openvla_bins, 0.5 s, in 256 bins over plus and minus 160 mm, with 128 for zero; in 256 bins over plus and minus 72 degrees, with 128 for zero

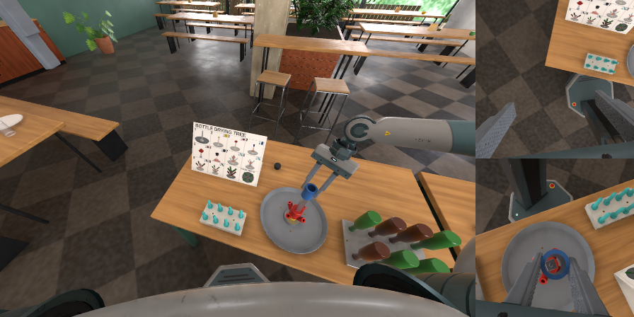R 273 118 595, -30 79 53, -67 -57 47, 41. L -385 -161 260, 0 64 77, 100 -6 4, 128. Base. Camera 821, 0 -64 -77

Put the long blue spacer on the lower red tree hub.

128 137 140 128 128 128 56 128 128 128 128 128 128 255 128 128 128
